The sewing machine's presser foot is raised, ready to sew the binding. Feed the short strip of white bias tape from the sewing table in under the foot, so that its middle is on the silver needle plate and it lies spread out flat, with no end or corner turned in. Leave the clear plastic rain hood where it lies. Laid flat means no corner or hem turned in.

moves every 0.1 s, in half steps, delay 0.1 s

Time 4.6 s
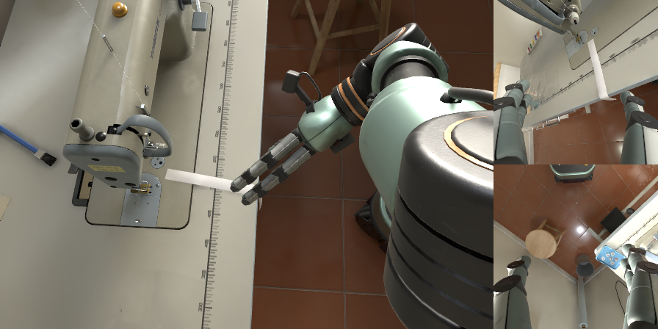C570 R552572429500600500425500434126t500425646i512574647m488574647e620538396 L500633297428562468531569565126t500573646i512428647m488428647e528544258

L488508497t500490500i500511500m500511500
L486508496t500493500i500511500m500511500
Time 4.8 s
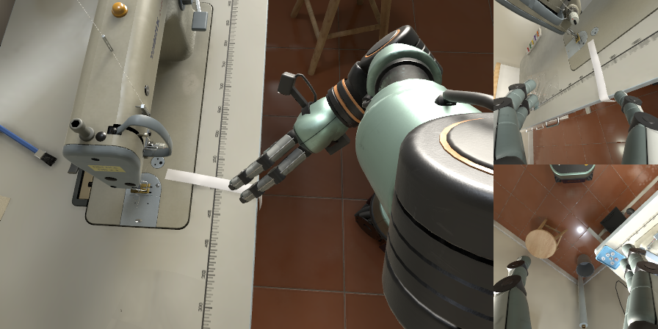C570 R552572429500600500425500434126t500425646i512574647m488574647e620538396 L498634297428562468531569565109t500564646i512437647m488437647e528545258

L486510496t500494500i500511500m500511500
L483512496t500494500i500511500m500511500
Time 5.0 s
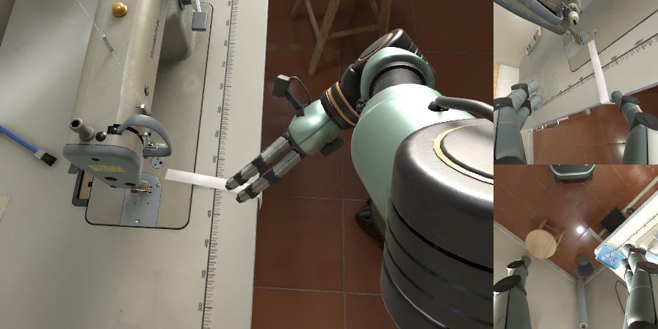C570 R552572429500600500425500434126t500425646i512574647m488574647e620538396 L496635296428562468531569565100t500560646i512443647m488443647e527546257

L483512496t500494500i500511500m500511500
L485514497t500493500i500511500m500511500
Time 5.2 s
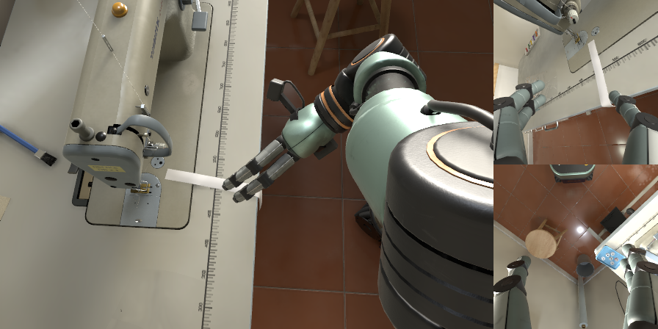C570 R552572429500600500425500434126t500425646i512574647m488574647e620538396 L494637296428562468531569565090t500556646i512450647m488450647e527546257

L485514497t500492500i500511500m500511500
L487516498t500492500i500511500m500511500
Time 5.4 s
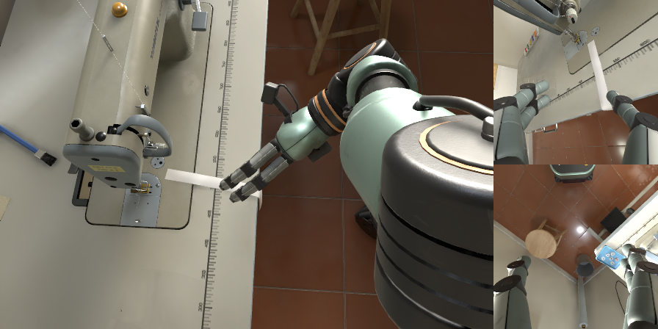C570 R552572429500600500425500434126t500425646i512574647m488574647e620538396 L493639296428562468531569565080t500553646i512456647m488456647e527546258

L488518499t500491500i500512500m500512500
L491518499t500491500i500512500m500512500
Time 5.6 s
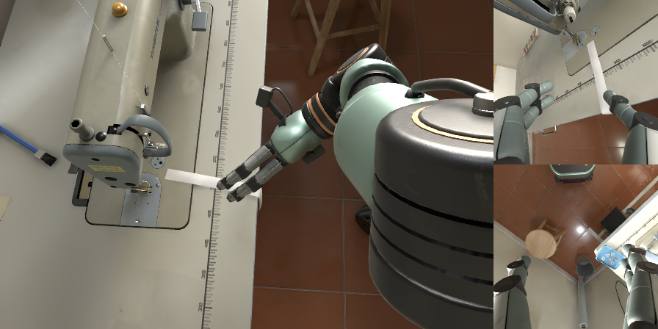C570 R552572429500600500425500434126t500425646i512574647m488574647e620538396 L491641296428562468531569565069t500548646i512462647m488462647e526546261

L491518499t500491500i500512500m500512500
L492518497t500490500i500506500m500506500
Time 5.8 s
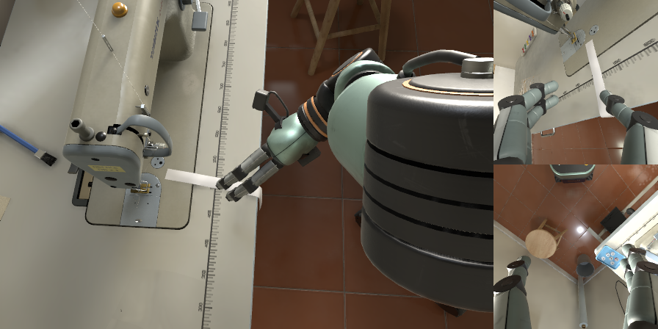C570 R552572429500600500425500434126t500425646i512574647m488574647e620538396 L490643296428562468531569565056t500542646i512469647m488469647e525545265

L495518497t500488500i500506500m500506500
L498518499t500488500
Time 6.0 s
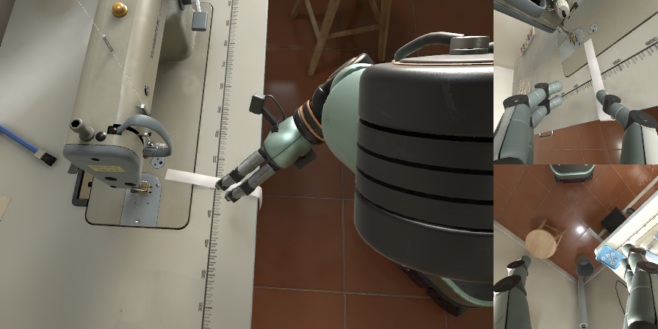C570 R552572429500600500425500434126t500425646i512574647m488574647e620538396 L489645296428562468531569565046t500537646i512474647m488474647e524544268

L500516500t500497499i500503499m500503499
L501514498t500489496i500510497m500510497
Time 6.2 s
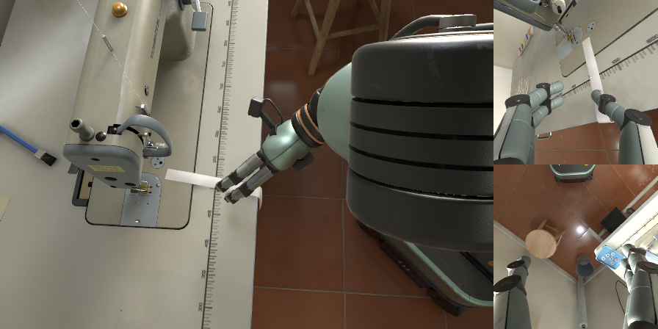C570 R552572429500600500425500434126t500425646i512574647m488574647e620538396 L488647296428562468531569565037t500530646i512476647m488476647e524544271

L501510498t500497499i500502499m500502499
L501504498t500487497i500508498m500508498
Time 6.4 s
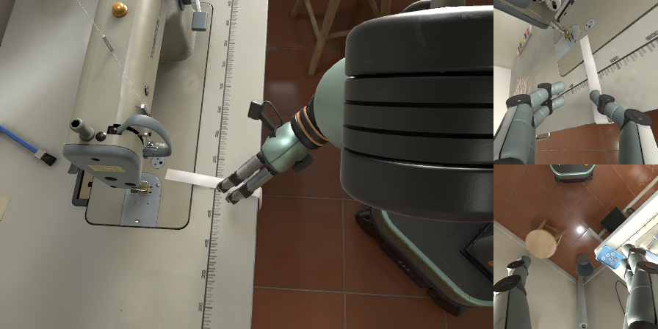C570 R552572429500600500425500434126t500425646i512574647m488574647e620538396 L488649295428562468531569565029t500526644i512480645m488480645e523545273

L503500499t500501502i500496502m500496502
Lt500497500i500501500m500501500
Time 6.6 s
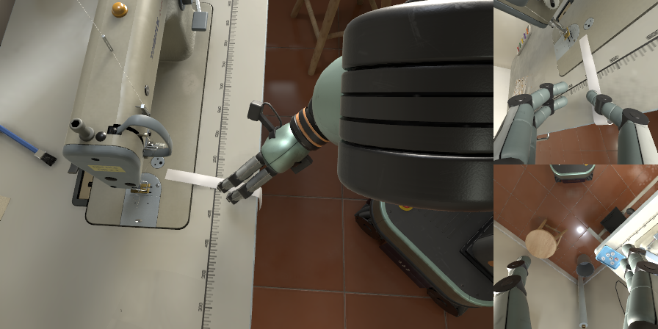C570 R552572429500600500425500434126t500425646i512574647m488574647e620538396 L488650295428562468531569565023t500522644i512482645m488482645e523545275

Lt500504502i500495502m500495502
hold
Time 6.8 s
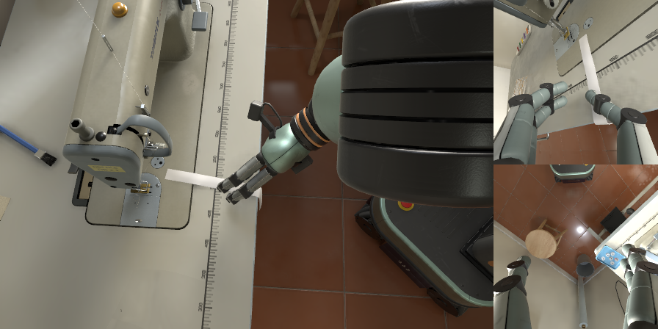C570 R552572429500600500425500434126t500425646i512574647m488574647e620538396 L488650296428562468531569565025t500522645i512480646m488480646e523545275

L503500499499500502500t500502501
L503504499i500498500m500498500
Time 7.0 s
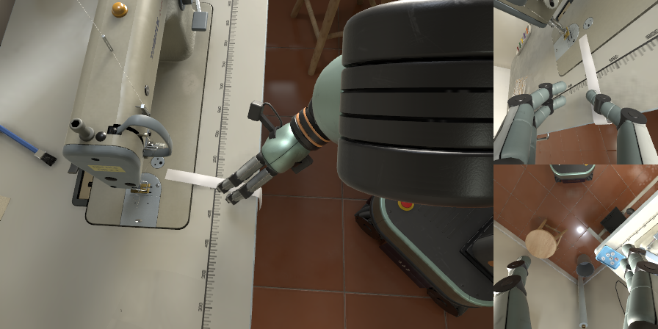C570 R552572429500600500425500434126t500425646i512574647m488574647e620538396 L488650296428562468531569565029t500524645i512478647m488478647e523545275

L503506499
L503504499
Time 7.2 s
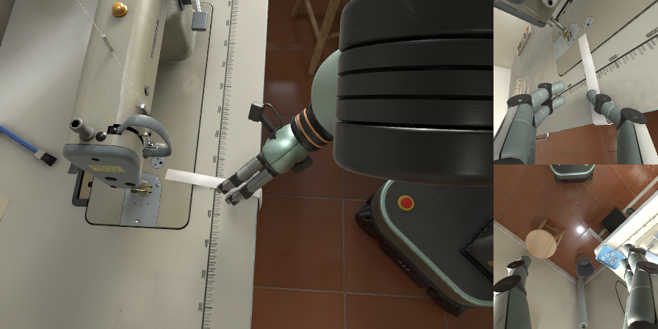C570 R552572429500600500425500434126t500425646i512574647m488574647e620538396 L488651296428561468530570565030t500524646i512477647m488477647e523545277

L504504498
L503506499
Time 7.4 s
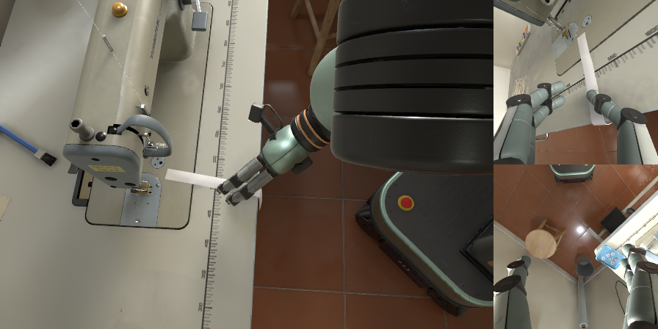C570 R552572429500600500425500434126t500425646i512574647m488574647e620538396 L488651295428561468530570565030t500524646i512477647m488477647e522545278

L503506499
L501506498
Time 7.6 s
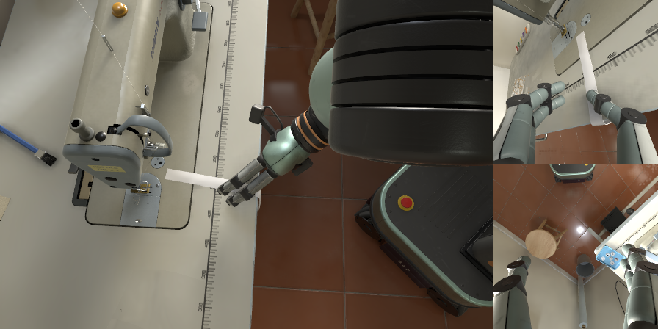C570 R552572429500600500425500434126t500425646i512574647m488574647e620538396 L488652296428561468530570565029t500523645i512477647m488477647e522545280

L503496499
L501494498
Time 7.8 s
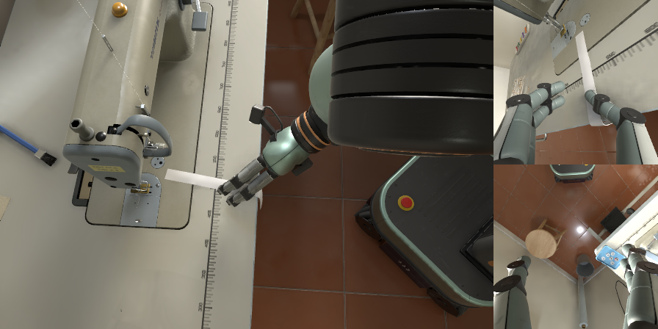C570 R552572429500600500425500434126t500425646i512574647m488574647e620538396 L488653296428561468530570565027t500521645i512477647m488477647e522545281

Lt500503501
hold
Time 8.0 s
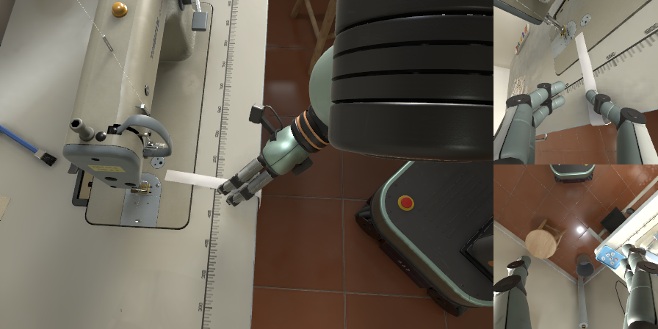C570 R552572429500600500425500434126t500425646i512574647m488574647e620538396 L488652295428561468530570565029t500523645i512477647m488477647e522545280

hold
hold
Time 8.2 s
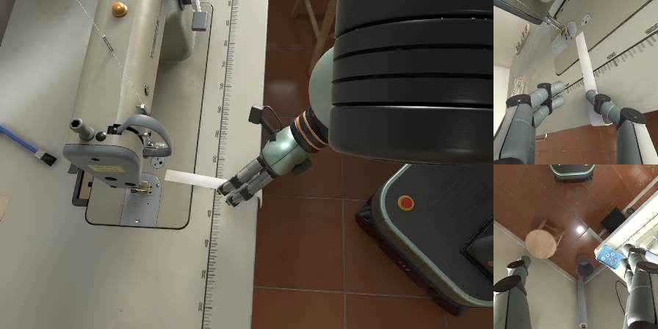C570 R552572429500600500425500434126t500425646i512574647m488574647e620538396 L488652295428561468530570565029t500523645i512477647m488477647e522545280

L498502499
L492504497500498500500t500502500
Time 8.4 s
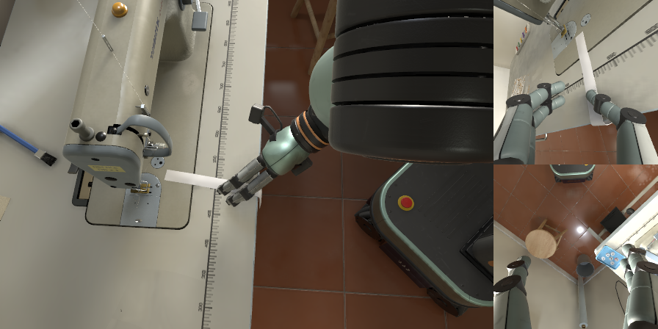C570 R552572429500600500425500434126t500425646i512574647m488574647e620538396 L488652295428561468530570565029t500523645i512477647m488477647e522545280

L481502497500494500500
L469502496500490500500t500504501
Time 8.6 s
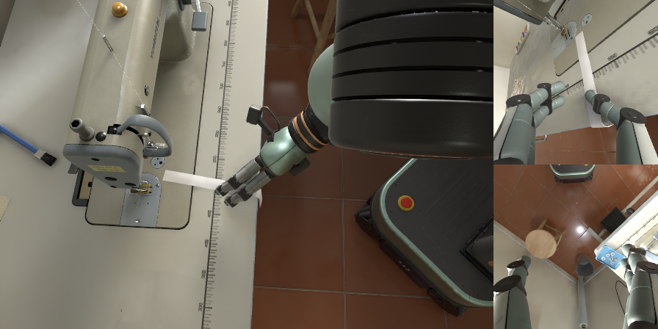C570 R552572429500600500425500434126t500425646i512574647m488574647e620538396 L487653295428561467529570565028t500522645i512477647m488477647e522545280

L462500496500488500500t500505501
L457500496500488500500
